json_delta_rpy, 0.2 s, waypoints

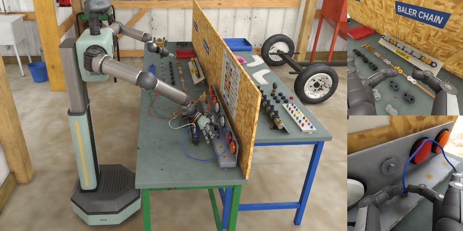R 779 -417 66, 73 -51 -45, -57 -82 1, 6, tips 0 -12 128, 23 100 131, 0 11 131, -23 101 131. L 561 517 227, 73 50 -47, 57 -82 1, 25, tips 0 23 129, 23 -102 129, 0 -20 131, -23 -103 129. Base. Camera 425 -1931 1057, 5 87 -49, 100 -5 0

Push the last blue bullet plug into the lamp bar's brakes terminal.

{"right": {"position": {"x": -2.8, "y": 0.1, "z": -10.7}, "rotation": {"roll": -0.1, "pitch": 0.8, "yaw": 0.3}, "thumb": {"thumb_x": 0.0, "thumb_y": 0.1, "thumb_z": 0.7}, "index": {"index_x": 0.0, "index_y": 1.9, "index_z": -1.5}, "middle": {"middle_x": 0.0, "middle_y": 0.6, "middle_z": 0.6}, "ring": {"ring_x": 0.0, "ring_y": 2.1, "ring_z": -2.1}}, "left": {"position": {"x": 0.9, "y": -1.0, "z": 0.1}, "rotation": {"roll": 0.0, "pitch": 0.6, "yaw": -0.1}, "grip": 0.21, "thumb": {"thumb_x": 0.0, "thumb_y": 0.3, "thumb_z": 0.2}, "index": {"index_x": 0.0, "index_y": 0.5, "index_z": 0.2}, "middle": {"middle_x": 0.0, "middle_y": -0.1, "middle_z": -0.1}, "ring": {"ring_x": 0.0, "ring_y": -0.1, "ring_z": -0.4}}, "base": {"forward": -0.1, "left": 0.3, "turn_left": 0.0}}
